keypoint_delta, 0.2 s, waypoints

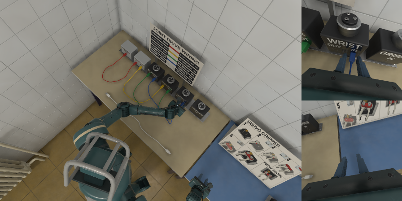R 358 1332 15, 48 71 51, 73 0 -69, 30. L 265 1413 508, 50 68 53, 73 0 -68, 30. Base. Camera 2262, 3 93 35, 100 -3 0

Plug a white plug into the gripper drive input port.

R500500500 L500499500500500499500500499 B500500500
